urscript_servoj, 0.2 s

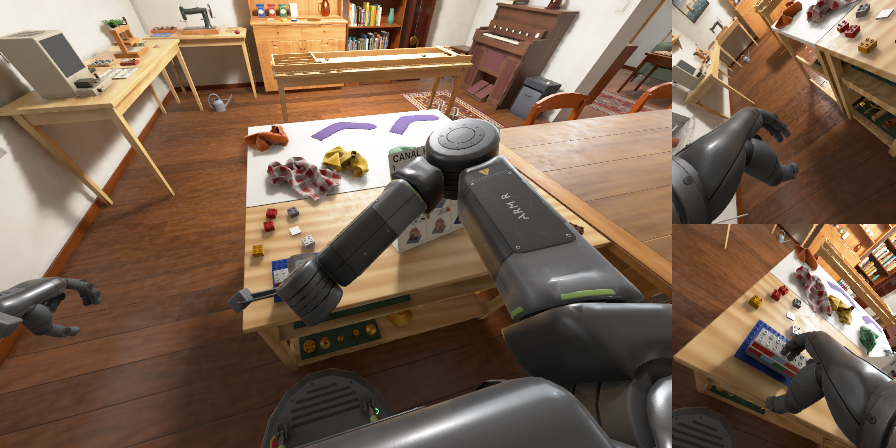R joints 96 13 -112 130 -134 90 -56, 333 0 94, 0 2 -100, 100 -1 -1, 68, tips 15 4 124, 23 88 124, 6 87 125, -10 41 66, -22 39 60. L joints 65 102 -77 124 71 -40 26, 358 430 131, 0 0 -100, -100 9 0, 42, tips 15 -18 124, 24 -75 125, 7 -75 126, -10 -41 66, -21 -39 60. Torso joints 279. Base. Head -13 46. Camera 88 -17 587, 64 -16 -75, -23 -97 1
servoj([1.6799, 0.2342, -1.9595, 2.2602, -2.3331, 1.5658, -0.9816]) # right
rq_move(74) # right
set_thumb([0.015, 0.004, 0.124]) # right
set_index([0.023, 0.088, 0.124]) # right
set_middle([0.006, 0.087, 0.125]) # right
set_ring([-0.010, 0.041, 0.066]) # right
set_little([-0.022, 0.039, 0.060]) # right
servoj([1.1394, 1.7845, -1.3464, 2.1574, 1.2437, -0.7046, 0.4505]) # left
rq_move(143) # left
set_thumb([0.015, -0.018, 0.124]) # left
set_index([0.024, -0.075, 0.125]) # left
set_middle([0.007, -0.075, 0.126]) # left
set_ring([-0.010, -0.041, 0.066]) # left
set_little([-0.021, -0.039, 0.060]) # left
set_torso([0.279])
set_base([0.000, 0.000, 0.0000])
set_head([-0.2344, 0.8030])

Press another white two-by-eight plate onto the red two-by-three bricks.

servoj([1.6637, 0.2342, -1.9712, 2.2308, -2.2981, 1.5290, -1.0181]) # right
rq_move(66) # right
set_index([0.024, 0.090, 0.125]) # right
set_middle([0.006, 0.091, 0.126]) # right
set_little([-0.021, 0.039, 0.060]) # right
servoj([1.1415, 1.7823, -1.3415, 2.1541, 1.2505, -0.7103, 0.4459]) # left
set_little([-0.021, -0.039, 0.059]) # left
set_torso([0.278])
set_base([0.000, 0.000, 0.0004])
